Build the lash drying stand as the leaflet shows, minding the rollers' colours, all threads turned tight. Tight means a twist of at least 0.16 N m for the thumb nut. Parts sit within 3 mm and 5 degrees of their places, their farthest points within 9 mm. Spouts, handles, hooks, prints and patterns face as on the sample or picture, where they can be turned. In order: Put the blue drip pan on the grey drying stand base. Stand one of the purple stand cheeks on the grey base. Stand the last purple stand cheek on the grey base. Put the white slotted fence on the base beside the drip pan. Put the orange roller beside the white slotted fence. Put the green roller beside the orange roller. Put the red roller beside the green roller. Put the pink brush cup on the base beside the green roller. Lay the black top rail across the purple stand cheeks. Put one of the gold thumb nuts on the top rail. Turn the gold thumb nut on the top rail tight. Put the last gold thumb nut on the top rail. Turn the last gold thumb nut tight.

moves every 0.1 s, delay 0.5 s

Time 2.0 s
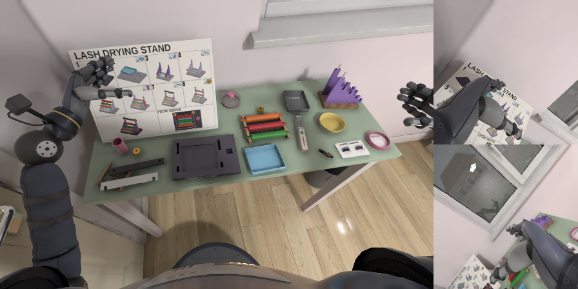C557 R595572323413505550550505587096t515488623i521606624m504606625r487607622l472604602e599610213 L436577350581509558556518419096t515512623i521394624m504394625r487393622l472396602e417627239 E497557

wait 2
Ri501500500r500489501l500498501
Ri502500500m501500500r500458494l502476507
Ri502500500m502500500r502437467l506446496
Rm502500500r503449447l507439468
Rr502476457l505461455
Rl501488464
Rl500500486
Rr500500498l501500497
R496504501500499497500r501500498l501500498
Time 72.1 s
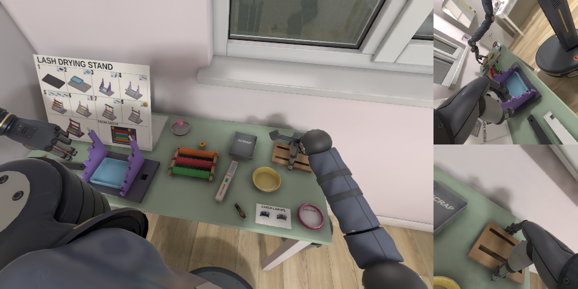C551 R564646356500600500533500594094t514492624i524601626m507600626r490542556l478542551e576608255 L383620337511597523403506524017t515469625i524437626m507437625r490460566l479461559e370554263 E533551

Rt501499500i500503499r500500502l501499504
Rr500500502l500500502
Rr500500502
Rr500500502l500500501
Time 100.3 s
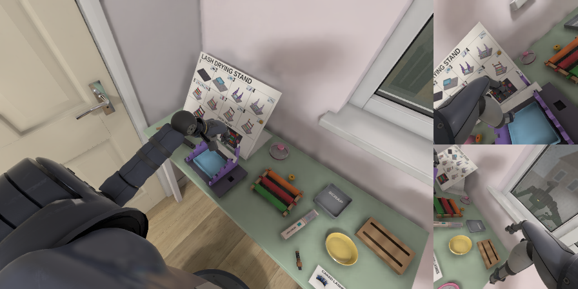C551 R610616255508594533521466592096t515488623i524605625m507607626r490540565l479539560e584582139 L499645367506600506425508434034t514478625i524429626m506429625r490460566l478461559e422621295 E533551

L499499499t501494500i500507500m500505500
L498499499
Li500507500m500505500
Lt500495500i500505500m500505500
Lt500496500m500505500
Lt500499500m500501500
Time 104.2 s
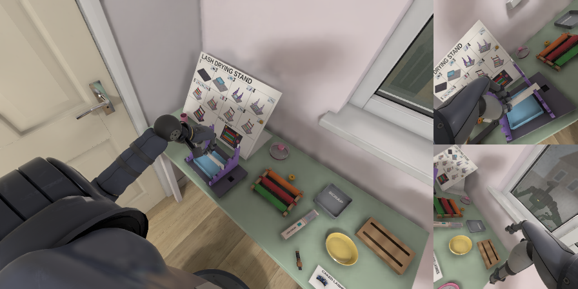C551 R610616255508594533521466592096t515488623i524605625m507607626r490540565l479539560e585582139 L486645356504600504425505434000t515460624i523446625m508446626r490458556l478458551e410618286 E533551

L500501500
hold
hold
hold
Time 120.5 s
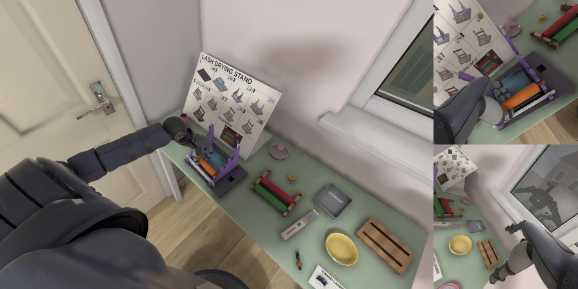C551 R610617255508594533521466592096t515488623i524605625m507607626r490540565l479539560e584582139 L481660360489599487426483435021t515472624i524435625m506435625r490458556l478458551e403603306 E533551

Ll500501504
Li500499500r500500504
Lr500500502l500500502
L500495500r500500502
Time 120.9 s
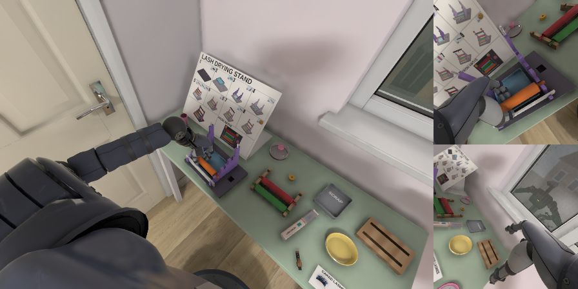C551 R610617255508594533521466592096t515488623i524605625m507607626r490540565l479539560e584582139 L481660360489599487426483435028t515475624i524431625m506431625r490458556l478458551e403603306 E533551

L501486502r500500502
L506475501500500499500l501500501
L512465497501500498500r500500501
L519460490503499497500
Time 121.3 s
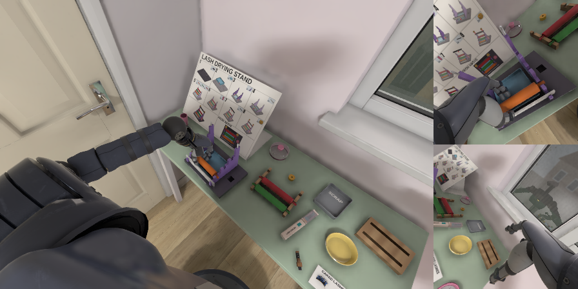C551 R610617255508594533521466592096t515488623i524605625m507607626r490540565l479539560e584582139 L481660360489598487426483435031t515476624i524430625m506430625r490460563l478460556e403603306 E533551

L526461482505499496500l500501501
L532464478506499494500
L535468476506499493500
L537474474506499493500
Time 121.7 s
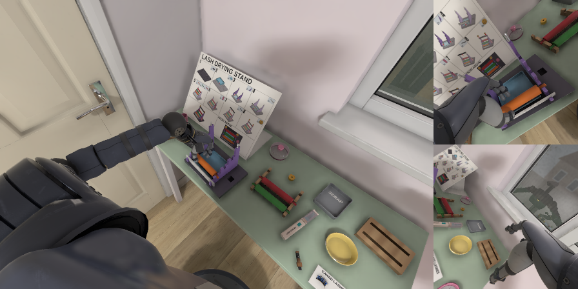C551 R610617255508594533521466592096t515488623i524605625m507607626r490540565l479539560e585582139 L482655360490599487426483435031t515476624i524430625m506430625r490460566l478460558e403601307 E533551

L540481472507499493500
L542491470508498493500
L543500469508498492500
L542510470507499492500
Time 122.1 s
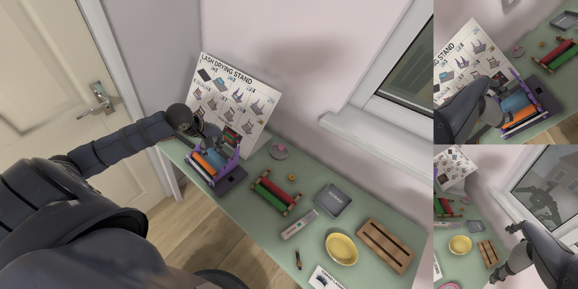C551 R610617255508594533521466592096t515488623i524605625m507607626r490540565l479539560e585582139 L493638354496600494426493433031t515476624i524430625m506430625r490460566l479461559e405602309 E533551

L539520472507499493500
L535529475507499494500
L532535478506499494500
L529539480506499494500
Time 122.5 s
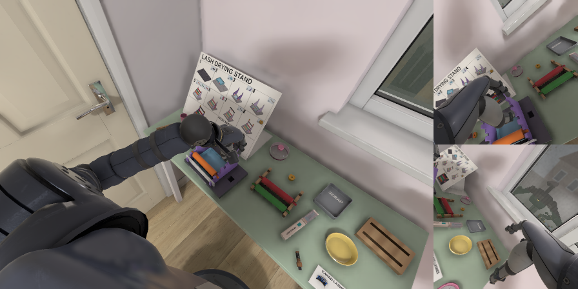C551 R610617255508594533521466592096t515488623i524605625m507607626r490540565l479539560e585582139 L511629342507600505427508432031t515476624i524430625m506430625r490460566l479461559e416611307 E533551

L526541481506499495500
L520537485504500496500
L511529492502500498500
L503518498
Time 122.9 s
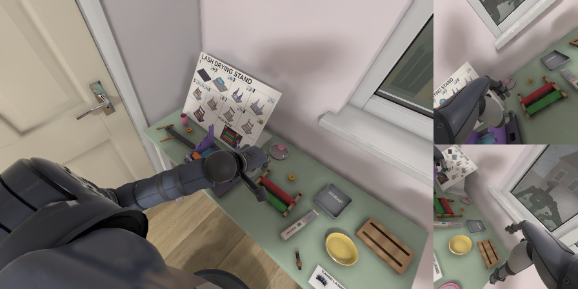C551 R610617255508594533521466592096t515488623i524605625m507607626r490540566l479539560e584582139 L529637331517597516430523432031t515476624i524430625m506430625r490460566l479461559e428623295 E533551

L500507500500500499500
hold
hold
hold
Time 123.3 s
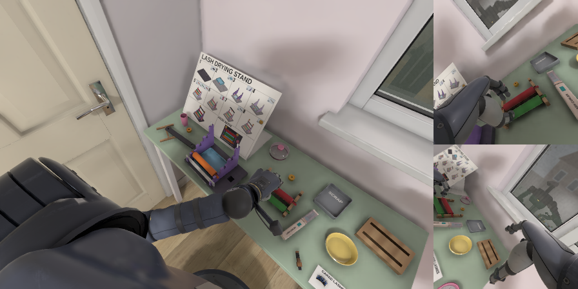C551 R610617255508594533521466592096t515488623i524605625m507607626r490540565l479539560e584582139 L541654323524594523433533434031t515477624i524430625m506430625r490460566l479461559e434628282 E533551

hold
L501505502
L502510504
L503514504500499501500
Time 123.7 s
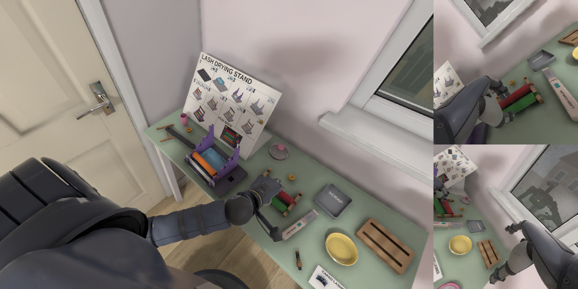C551 R610617255508594533521466592096t515488623i524605625m507607626r490540565l479539560e585582139 L542659322525594524433534434031t515477624i524430625m506430625r490460566l479461559e434629279 E533551

L503515504
L503514504
L503512504
L502509502
L501505501
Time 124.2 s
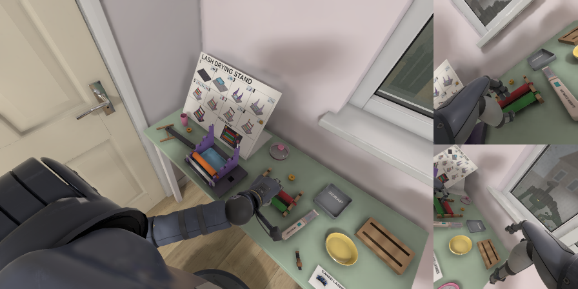C551 R610617255508594533521466592096t515488623i524605625m507607626r490540565l479539560e585582139 L542661323525594524433534434031t515477624i524430625m506430625r490460566l479461559e435629279 E533551

L500503501
L500501501
hold
hold
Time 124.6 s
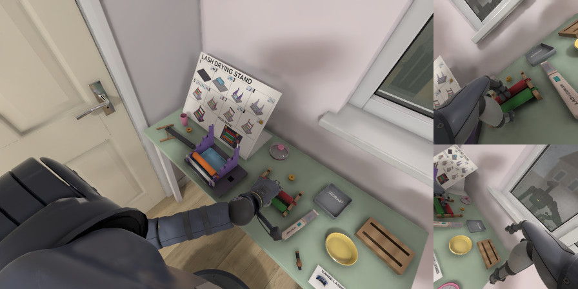C551 R610617255508594533521466592096t515488623i524605625m507607626r490540565l479539560e584582139 L544667325524594524434534433031t515477624i524430625m506430625r490460566l479461559e437630278 E533551

hold
Lt500497500i500503500m500504500
Lt500490500i500510500m500505500
Lm500505500
Lt500496500i500505500m500505500
Lt500502500i499499500m500505500
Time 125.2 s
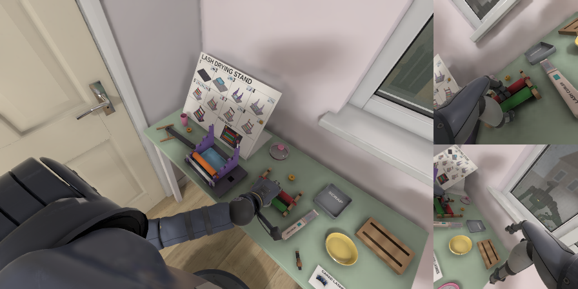C551 R610617255508594533521466592096t515488623i524605625m507607626r490540565l479539560e584582139 L544668325524594524434534433031t515476624i524430625m506430625r490460566l479461559e437630278 E533551

Lt501495498i499504499m500502499
Lt501488497i499506498m500503498r500500497l501499498
Lt502483495i499508497m500504497
Li499508498m499505498r500500497l501500497
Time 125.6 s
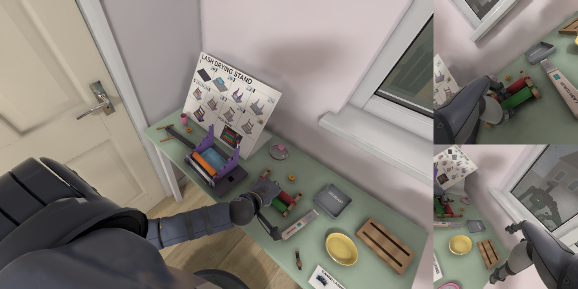C551 R610617255508594533521466592096t515488623i524605625m507607626r490540565l479539560e584582139 L544668325524594524434534433021t515471625i524436626m506435625r490460566l479461559e437630278 E533551

Lr500500497l500500498
Lt501486496m499506498r500500497l500500498
Lr500500497l500500498
hold
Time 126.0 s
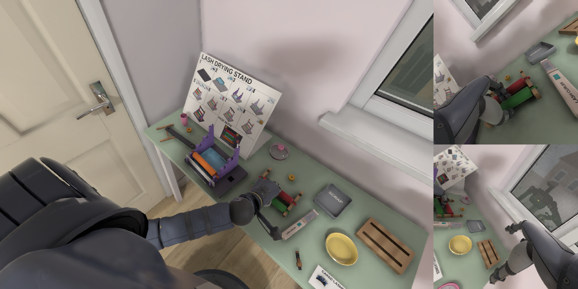C551 R610617255508594533521466592096t515488623i524605625m507607626r490540565l479539560e584582139 L544668325524594524434534433019t515471624i524436625m507436625r490460565l479461558e437630278 E533551

L500498500r500499497l501499498
L500493500e499499505
L498487500i499509497r500499497l500499498
L491479501
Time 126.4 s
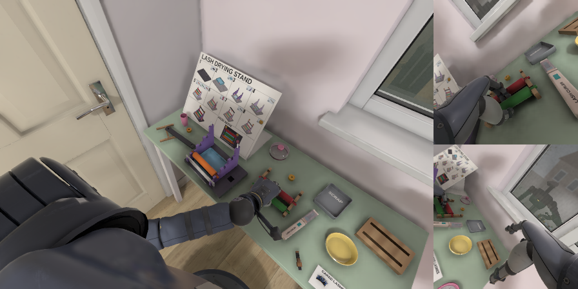C551 R610617255508594533521466592096t515488623i524605625m507607626r490540566l479539560e584582139 L544669325524594524434534433019t515470624i524436626m506435625r490460561l479460556e437630278 E533551

L480473502499501501500
L466473504498501502500r499499499l500499499
L456475505498501503500
L452476505498501503500e454478516
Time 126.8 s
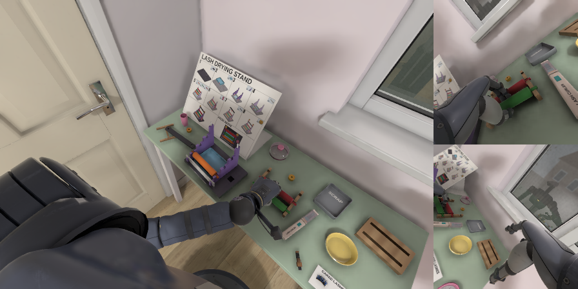C551 R610617255508594533521466592096t515488623i524605625m507607626r490540565l479539560e584582139 L544666325524594524434534433019t515470624i524436626m506435625r490459558l479460553e437630279 E533551

L452476506498501502500
L452477506497501502500
L452478507497501503500
L453479512498501503500r500499499
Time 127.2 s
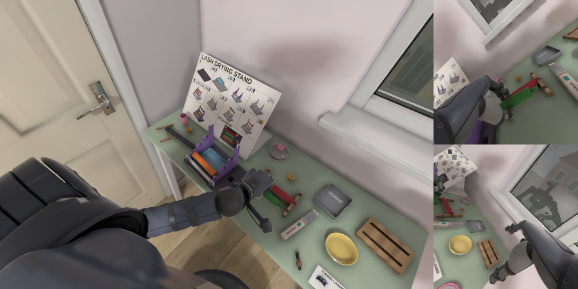C551 R610617255508594533521466592096t515488623i524605625m507607626r490540565l479539560e584582139 L533655326522595522432531433019t514470624i524437625m506436625r490458557l478459552e428627283 E533551

L456482520498501503500
L465489532497501503500
L476497543497501503500
L486503551498501503500
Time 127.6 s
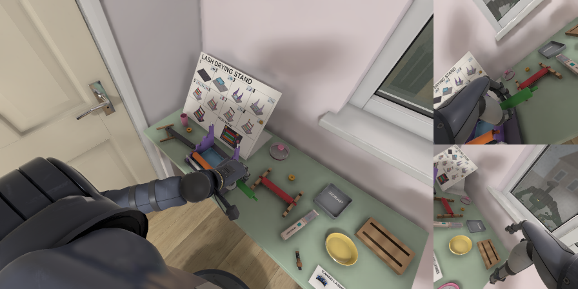C551 R610617255508594533521466592096t515488623i524605625m507607626r490540565l479539560e584582139 L511645328519596518430527434019t514470624i524437625m506436625r490458556l478458551e408615289 E533551

L493508552499501502500
L497516543499501502500
L498522532499500501500
L499521517t503486496
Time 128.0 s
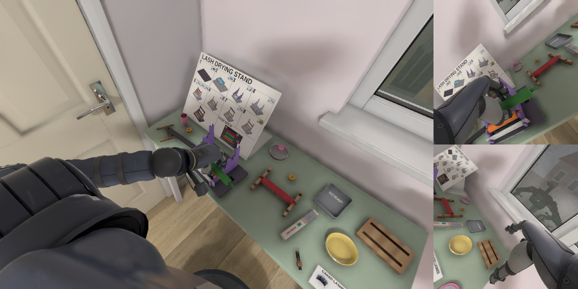C551 R610617255508594534521466592096t515488623i524605625m507607626r490540565l479539560e585582139 L494639339515598515428521434019t514470624i524437625m506436625r490457556l478458551e391594298 E533551

L500515504500500500500
L500508499
hold
hold
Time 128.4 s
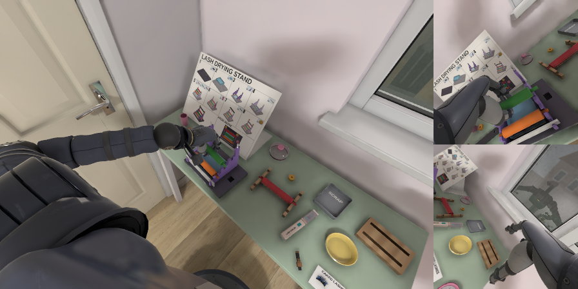C551 R610617255508594533521466592096t515488623i524605625m507607626r490540565l479539560e584582139 L491644359512599512426517435019t514470624i524437625m506435625r490457556l478458551e392587308 E533551

hold
hold
L500501500
L500503501499499499500
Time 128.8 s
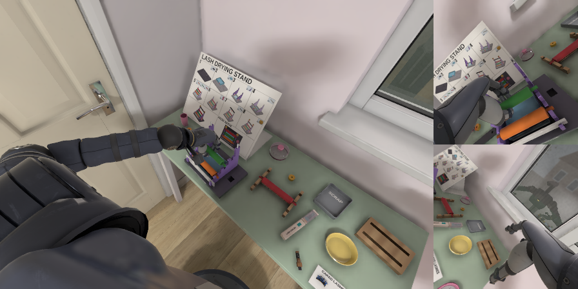C551 R610617255508594533521466592096t515488623i524605625m507607626r490540565l479539560e584582139 L491650362512599512426517434019t515470624i524437625m506436625r490457556l478458551e395591309 E533551

L500506501
L500508500
L500509499
L500509500
L500507500
L500504500
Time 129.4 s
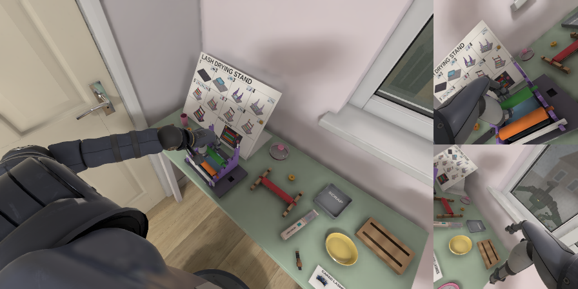C551 R610617255508594533521466592096t515488623i524605625m507607626r490540565l479539560e584582139 L491651362513599511427517434019t515470624i524437625m506436625r490457556l478458551e395591308 E533551

L500502500
hold
hold
Lt501493499i499505499m500503499
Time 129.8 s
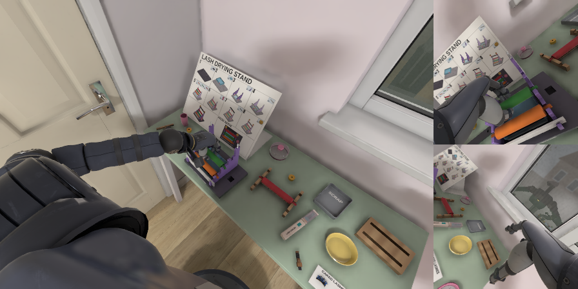C551 R610617255508594533521466592096t515488623i524605625m507607626r490540565l479539560e584582139 L491655362513599511427517434019t515470624i524437625m506436625r490457556l478458551e396593307 E533551

Lt500501500i500501500m500501500
Lt500501500i500498500m500498500
Lt500502500i500497500m500497500
Lt500503500i500496500m500496500
Lt500504500i500495500m500496500r500501502l500501502
Lr500503503l500502504
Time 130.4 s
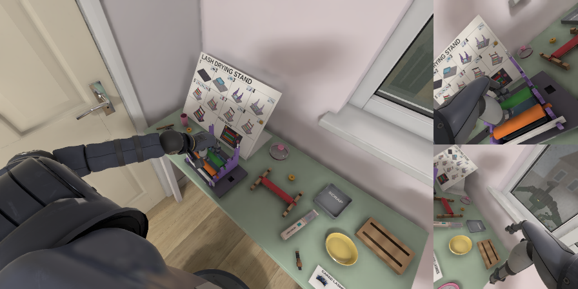C551 R610617255508594533521466592096t515488623i524605625m507607626r490540565l479539560e584582139 L491655362513599511427517434019t515470624i524436625m506436625r490457556l478458551e396594307 E533551

Lr500502506l500501503
Lr500501504l501502503
Ll501502503
Lr500500502l501501503
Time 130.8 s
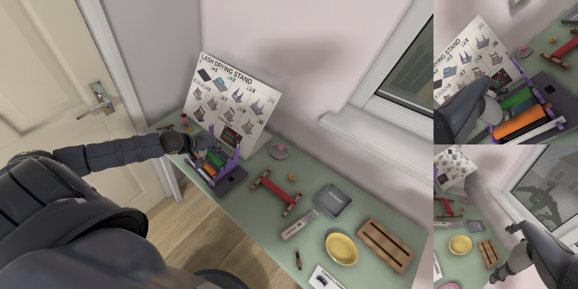C551 R610617255508594533521466592096t515488623i524605625m507607626r490540565l479539560e584582139 L491655362513599511427517434026t515474624i524433626m506432625r490457556l478458551e396594307 E533551

Lr500500502
L499495499r500500502l501500502
L498487498r500500502
L499480492r500500502l500500501
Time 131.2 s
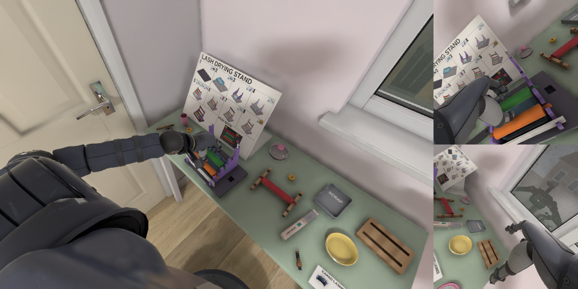C551 R610617255508594533521466592096t515488623i524605625m507607626r490540565l479539560e584582139 L491655362513599511427517434031t515476624i524430626m506430625r490460561l478460555e396594307 E533551

L500476482500500499500r500500502l500499501
L503479471501499499500e489491493
L507487460501499499500e492503486
L512494454501499498500
L517498455502499498500
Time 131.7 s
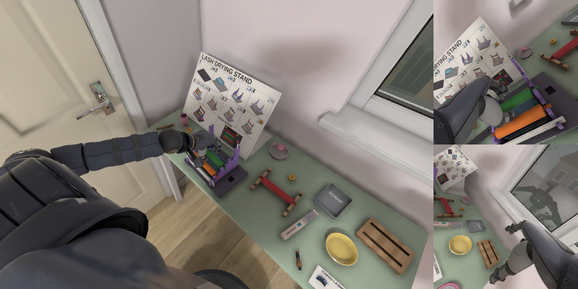C551 R610617255508594533521466592096t515488623i524605625m507607626r490540565l479539560e584582139 L490653362513599511427517434031t514476624i524430626m506430625r490460564l479462559e395592307 E533551

L525500461502500498500
L534503469502500498500
L541506479503499498500
L546509489503499498500
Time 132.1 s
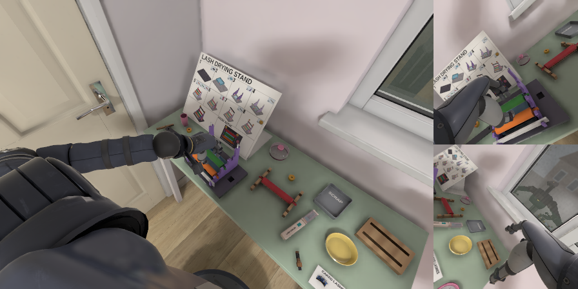C551 R610617255508594533521466592096t515488623i524605625m507607626r490540565l479539560e585582139 L492644350514598512428519433031t515476624i524430626m506430625r490460566l479461560e391590304 E533551

L548510496502499498500
L548510499502499497500
L547510500502500497500
L547510500502500498500e545517498
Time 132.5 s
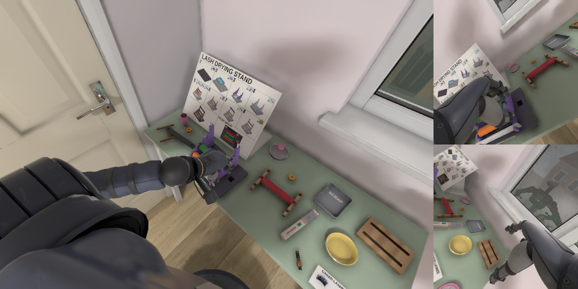C551 R610617255508594533521466592096t515488623i524605625m507607626r490540565l479539560e585582139 L503644333517597515429523433031t515476624i524430626m506430625r490460566l479461560e398605294 E533551

L546511499503499498500e544514497
L545513499503499497500
L535515500
L519517500
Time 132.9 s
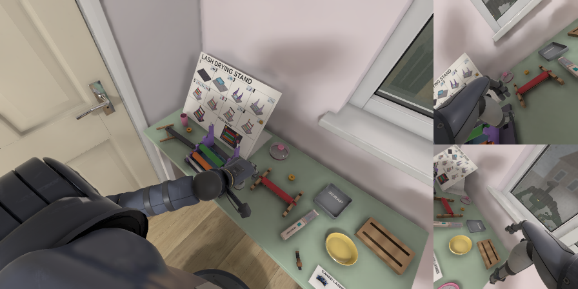C551 R610617255508594533521466592096t515488623i524605625m507607626r490540565l479539560e584582139 L523648330520596519432528433031t515476624i524430626m506430625r490460566l479461560e418621289 E533551

L506514500
L501506500500500499500
L499501500
hold
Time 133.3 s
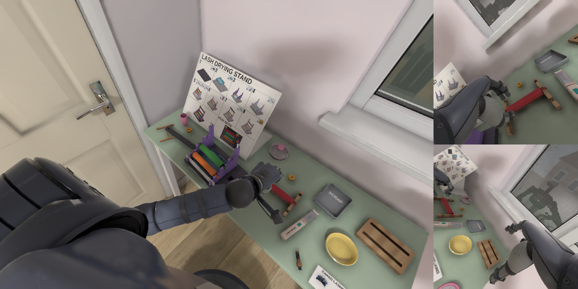C551 R610617255508594533521466592096t515488623i524605625m507607626r490540565l479539560e584582139 L544654330523594523433533433031t515476624i524430626m506430625r490460566l479461560e438628287 E533551

hold
hold
hold
hold
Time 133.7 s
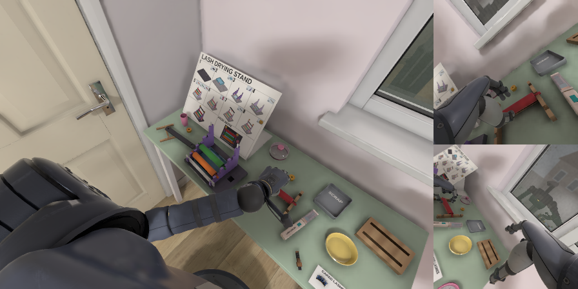C551 R610617255508594533521466592096t515488623i524605625m507607626r490540565l479539560e584582139 L550659330524594523433534433031t515476624i524430626m506430625r490460566l479461560e443629285 E533551

L501505501
L502510503
L503513504501500500500
L503514504
L503514503
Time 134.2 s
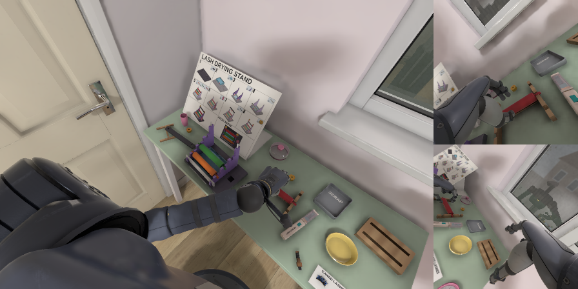C551 R610617255508594533521466592096t515488623i524605625m507607626r490540565l479539560e584582139 L549659330524594524434534433031t515476624i524430626m506430625r490460566l479461560e442629285 E533551

L502511502
L502508502
L501506502
hold
